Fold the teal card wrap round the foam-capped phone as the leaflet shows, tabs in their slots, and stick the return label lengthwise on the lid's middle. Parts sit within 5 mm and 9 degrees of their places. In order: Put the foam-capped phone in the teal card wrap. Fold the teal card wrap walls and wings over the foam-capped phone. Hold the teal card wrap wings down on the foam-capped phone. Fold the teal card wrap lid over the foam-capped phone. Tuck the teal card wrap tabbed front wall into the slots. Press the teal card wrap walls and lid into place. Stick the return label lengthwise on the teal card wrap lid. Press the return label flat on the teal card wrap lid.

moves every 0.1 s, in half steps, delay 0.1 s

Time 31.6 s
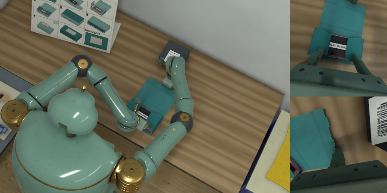C564 R555933477501600501557499582000e556870405 L518928433528587541584498446092e455853457

R495470493493500505500
R493462490486500508500
R493460488480500513500
R488456483478500516500
R484452478482500514500
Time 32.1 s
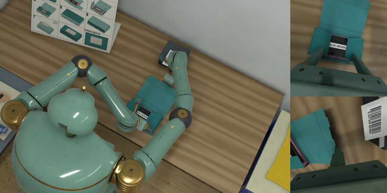C564 R554926476495600492556509582000e553865408 L518928433529586541584498445092e455853457

R482454473481502512500
R478460468481502512500
R474466463481500512500
R472470460480500515500
R469476457478500516500
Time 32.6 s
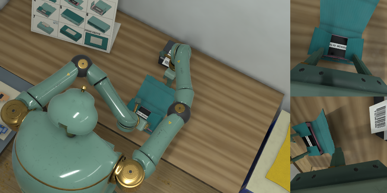C564 R550914469485596478555527579000e552857410 L518928433529586541584498445092e455853457

R467484453478500516500
R464494450485504522500
R463504448497510528500
R465508448504514531500e568550430
R468510451507516532500
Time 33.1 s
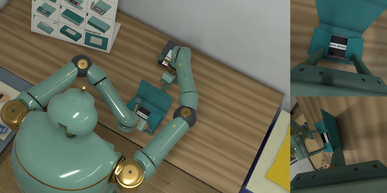C564 R541909457468589467551545573000e559857403 L518928433529586541584498445092e455853457

R475528463510518528500
R483548477514518527500
R498566494518514521500
R509578511517512514500
R512572519515508504500
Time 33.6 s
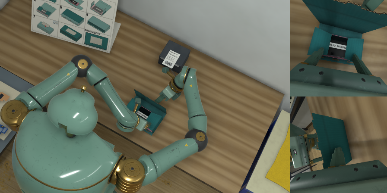C564 R536919450444581483549549572000e570874387 L518928433529586541584499445092e455853457

R512562517514504496500
R507542510511500495500
R501526502
R498512496501500497500
R497504493
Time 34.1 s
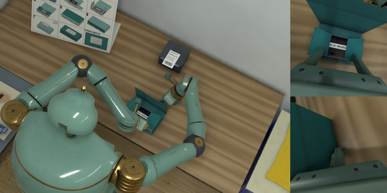C564 R538932453444582493551542575000e569881384 L518928433529586542584498445092e455853457

R495498493
R495492493
R493486490497500503500
R493484488492500506500
R489484485486500508500
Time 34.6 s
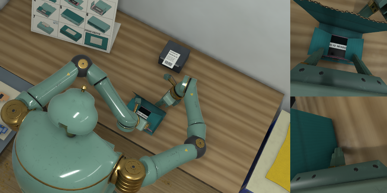C564 R538931452444583494552541575000e570881383 L518928433529586541584498445092e455853457

R488486483481500512500
R488488481477498517500
R488492481477498517500
R488494481478500516500
R485496480480500513500
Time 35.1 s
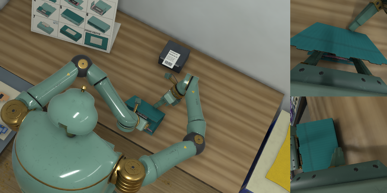C564 R535927448435574481546558567000e569879386 L518928433529586541584498445092e455853457

R485498480
R488500483500500500500
R493506490514500492500
R496510495520500485500
R497510497514500487500
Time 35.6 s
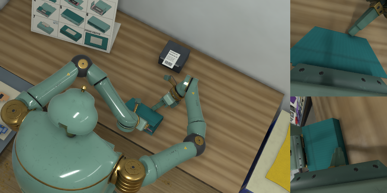C564 R533926444433571479545561565000e570880384 L518928433529586541584498445092e455853457

hold
R497510497500498500500
hold
hold
L496500502
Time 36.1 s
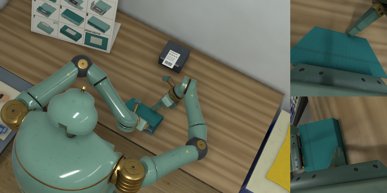C564 R533926444437576484548554569000e571880381 L518928433529586542584498445092e455853457

L495486498
L490472491
R497510497503500497500 L486466482501500502493
R497512497516500487500e508514473 L475476472
R497512497533500475500 L464486461497500503479
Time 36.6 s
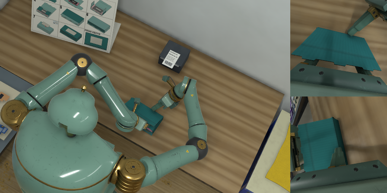C564 R533926444437576484548554570000e571880381 L516923431527587542584500446086e455849457

R497512497542500471500 L450490460485500511500
R497514497544500470500 L446490471477500517480
R497514497542500471500 L455490513488500507500
R497514497538500473500 L471492554506500498500
R497512497523500483500 L499504568509500496500
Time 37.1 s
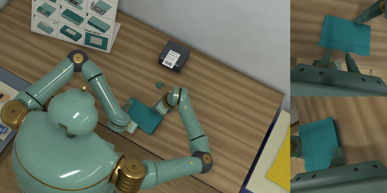C564 R533926444458590515557513581000e576882367 L504920425522592533584500445045e450847461

L524518561
L529530547
L521534534
L512530517
R497510499 L505522507
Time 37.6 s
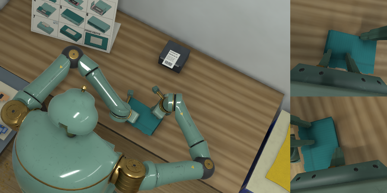C564 R532926444465590525557500582000e577883363 L508925439523590537584501445045e445850465

R497496499 L501514502
R497482497498500501537 L501514502
R492476492
R488482483503500501540
R483488477503500503536
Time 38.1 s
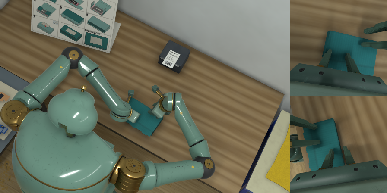C564 R531923443465590524557500582037e577881363 L508926440524590537584500445044e445851465

R480494474502498506540
R480498474502498506537
R481498476502500504500
R487500484
R496500495501500502500
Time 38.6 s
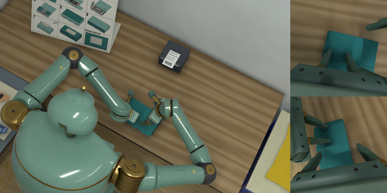C564 R526921436462589527557500582110e578882357 L508926440524590537584500445044e445851465

hold
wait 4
R503502501
hold
hold
hold
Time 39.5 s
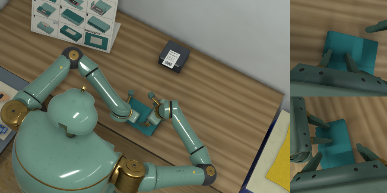C564 R526921436461588527557500582110e579882356 L508926440524590537584500445044e445851465

R499514498
R498530496500498500500
R498536496
R498534496
R496534495
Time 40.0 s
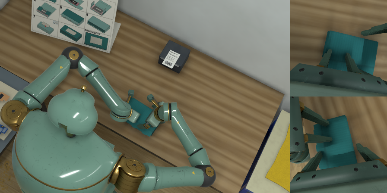C564 R525927435461588527556500583110e578884356 L508926440524590537584500445044e445851465

R494540492
R496534495
R499520498 L501512502
R499512498494500502500 L501500502
R498502496490500507492 L501486502
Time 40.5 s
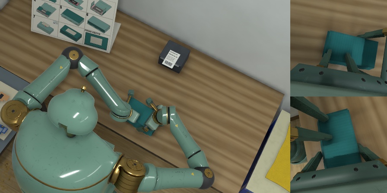C564 R524933434461588526556500583110e577886354 L508926440524590537584500445044e445851465

R499500498 L500482500500498500500
R500500500496500502492 L499486498
R501500502
R502500504500500500500 L500500500
R502500504 L500506500
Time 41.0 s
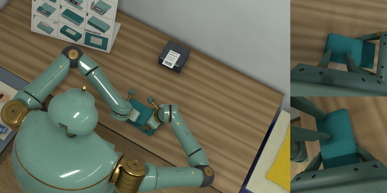C564 R525933434459588522556506583097e577886356 L508923440523590537584500446045e445849465

L500510500
R500500500504500498500 L500512500
R500500500505500496504 L499512498
R500500500505500496500
R501498502504500498496
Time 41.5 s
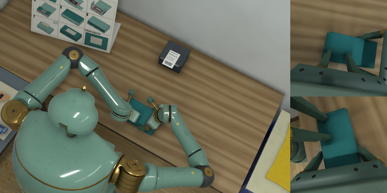C564 R525933434460588524556503583102e577886355 L508926440523590537584500446044e445851465

hold
hold
R500498500500500500500
hold
hold
hold
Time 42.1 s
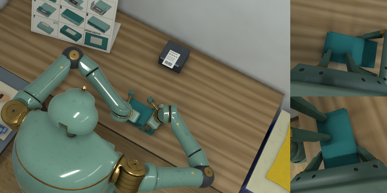C564 R525933435460588524556502583099e577886355 L508926440523590537584500446044e446851465

hold
R499496498
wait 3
R499498498502500499493 L498504501
R500496500504500498490
R500496500503500497500 L498506501
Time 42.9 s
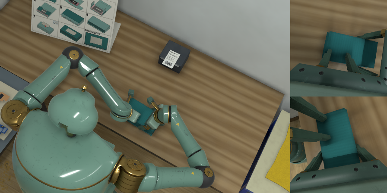C564 R525933435460588525556502583094e577886355 L508926440524590537584500446045e445851465

L498508501500500500500
R497496499 L498510501
R497498499500500500494 L498512501
hold
hold
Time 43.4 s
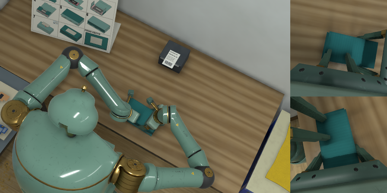C564 R525933434461588526556501583093e577886355 L508926440524590537584500445044e445851466

hold
R497496499502500499514 L498490501
R497496499502500499515 L496472502501500502492
R502496499 L489474511498500501500
R505496496499500498500 L481488521496500500492
R527498482495498493500 L478500529496500500500
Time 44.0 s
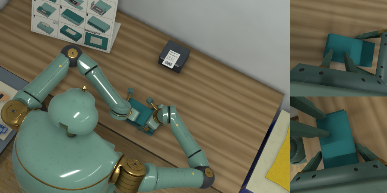C564 R525932434461588527556500583108e577886354 L507922441524590536584500445036e444849467

R552498465490498487500 L478502529496502500491
R564496457489500485500 L477502527496502500500
R566496456489500485500 L477502527496500500493
R564498457489498485500 L479504527496500500500
R563498458488498483500 L481506526494500501496
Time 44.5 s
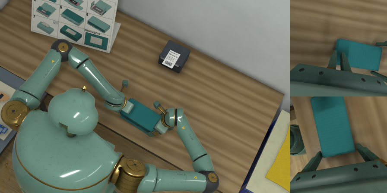C564 R538931426470593520556500583108e580879347 L501923449524592532583497445012e433850473

R542498471486498478500 L483508520494502501500
R519498488483500475467 L484512518496502500493
R504498498484500478500 L486518517496500500500
R496498502488500483460 L488520514496500500500
R487498506493500490470 L491522510496500500500
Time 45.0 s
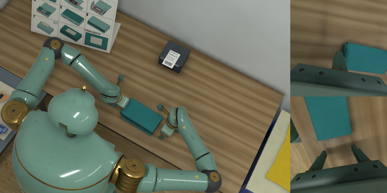C564 R548931420488599508555500583075e581875349 L497926455525593527583494444000e425852477

R481498510 L494522507495502498500
R478498514 L507514497
R480498513 L522504484
R481500512 L525498483
R483500512 L520498485
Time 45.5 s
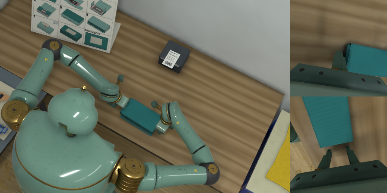C564 R543931423492600505555500583045e580876356 L498930455526594524582492444000e425856477

R484498509 L513498490
R487498506 L510500493
L507500495
R496500502 L503500497500500500500
hold
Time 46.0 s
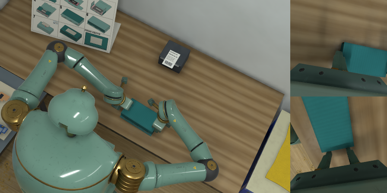C564 R540931425493600505555500583045e580877359 L501930453525594524583492444000e429857475

hold
R510476502506498498500 L491482504495504493500
R522452506510498493495 L481466510487506486500
R524434525516498487500 L481452510472512471500
R517432549523498482500 L488446503460518458500e368534526
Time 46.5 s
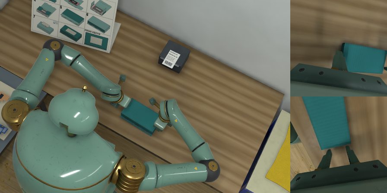C564 R543926426495600508555496584040e580874358 L499927454530593520581486443000e422856478

R510440579528498479500 L492440501456520453500e367542514
R504454592528496479500 L494438501459518455500e383544502
R500470582523496483500 L496458502474512470500e428530498
R499478568520498485500 L499482503490504487500
R499484559517500488500
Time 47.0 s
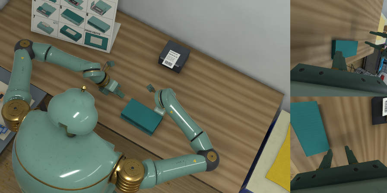C564 R545912445511595530550469581040e579870368 L497913455562577485559442444000e393865481

R498486557515500489500
R498484557515498489500e488488533
R498484557517498488500e490478533
R498484555517498488500e490476533
R497484560517498488500e487476536
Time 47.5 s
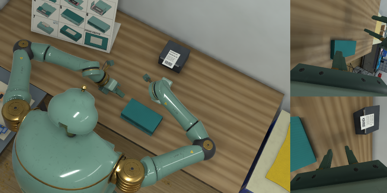C564 R545908460520588543545452576040e576867378 L497912455563576484558441444000e393865481

R499478579522498484500e480468545
R499474598525498483500e472460556
R502484601523496483500e467460555
R511500591519498488500e467468549
R522518577512498493500e470488541
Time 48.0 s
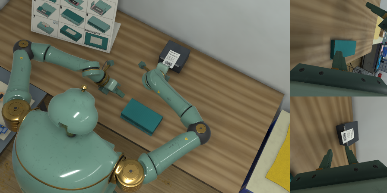C564 R545903483531575559535434566040e569858392 L497912455563576484558441444000e393865481

R525528563e475510533
R518522536
hold
hold
hold
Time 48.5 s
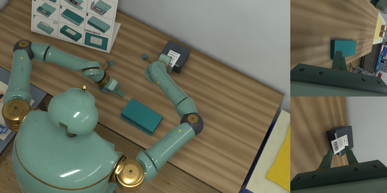C564 R549907497533571563532429563040e564858399 L497912455562576484558441444000e393866481

hold
hold
hold
hold
hold
R501520502500504500500
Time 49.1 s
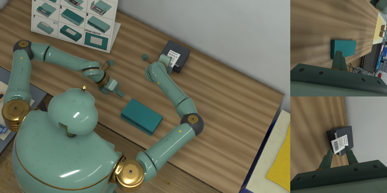C564 R549907496533571563532429563040e564858398 L497912455563576484558441444000e393866481

R503540503500506500500e489512511
R507542510500506500500e485508515
R509528516500504500500e485506515
R513518520
R515508524500500500494
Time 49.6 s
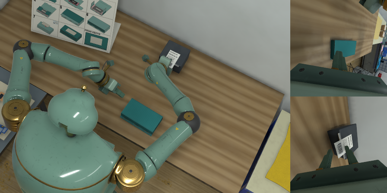C564 R551916499535571561535429561040e561861401 L497912455563576484558441444000e393865481

R509494516
R501484502500500500486
R498482494
R498486494500500500488
R499488498
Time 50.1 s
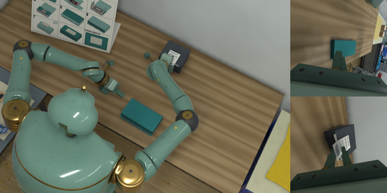C564 R553914502535571561535430562007e560860403 L497912455563576484558441444000e393865481

R499490498
hold
hold
R500500500500500500493
hold
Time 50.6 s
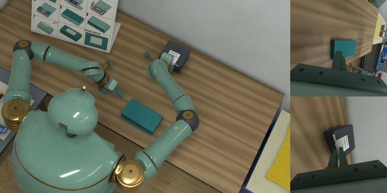C564 R552913501535571561535430562000e560859402 L497912455563576484558441444000e393865481

hold
hold
hold
R499498498
hold
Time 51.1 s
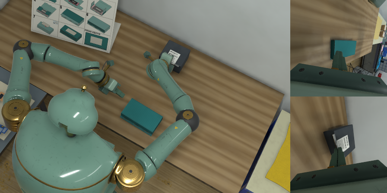C564 R552913502535571561535430562000e560859402 L497912455563576484558441444000e393865481

R498480496 L501500497
R498452494 L504502494
R491438484 L506502493
R482436468 L507502495
R472450451500494500500 L507502495
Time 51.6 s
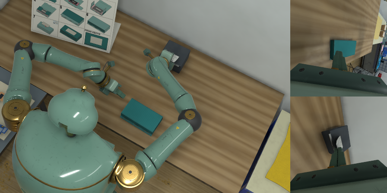C564 R551903499535571561535429562000e561855401 L498913454563576484558441444000e394866481

R467468438500482500500 L507502495
R462486431499464498500 L507502495
R460498428497446499500 L506502493
R461504430496438502500 L506502493
R461508430496436502500 L506502493
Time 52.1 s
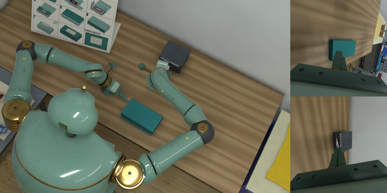C564 R542898482516571569514430570000e572850387 L500914453563576484558441445000e396867481

R460508428498434501500 L507504495
R460508426498432501500 L507502495
R461506425498434501500 L507502495
R461506425496434502500 L507502495
R461506425496434502500 L507502495
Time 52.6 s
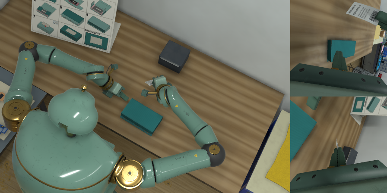C564 R532900463475573564472431567000e581852367 L502915452562576484558441444000e398867481

R463506424498434501500 L507502495
R466510425498438501500 L505502496
R469516426498442501500 L505502496
R473526437498458501500 L507502495
R477538447498478501500 L507504495
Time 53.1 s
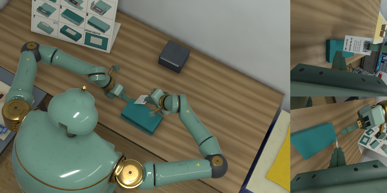C564 R523903444446574541440433543000e583854357 L503916451562576484558441444000e400868481

R483534461 L505502496
R492516482
hold
L499500498
hold
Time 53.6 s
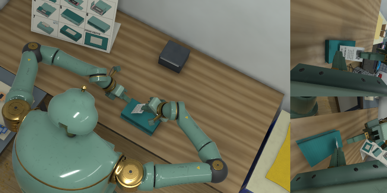C564 R521909438444574537438433540000e583857353 L504916450563576484558441444000e401869480

hold
hold
R500506500
R501514497
R503518497
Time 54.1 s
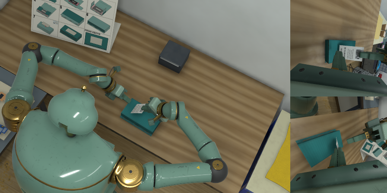C564 R521910438444574537438433541000e583857353 L504916450563576484558441444000e401869480

R507516495
R511520491
R517526488 L503500497
R520534487e501506487 L522510484
R519540488 L540524472
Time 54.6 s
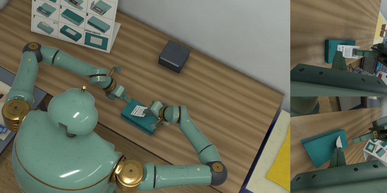C564 R524916436444574537438433540000e583860351 L505917449563576484558441445000e402869480

R511540491 L551530467
R506534493 L548526469502498499500e555516485
R503520497 L528516479e535508490
L509504492e512502497
hold
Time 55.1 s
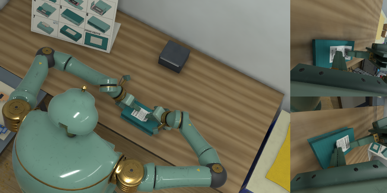C564 R526924434444574537438433540000e583862350 L516923443563577485559441445000e414873478

hold
hold
hold
L503506497
L505514496
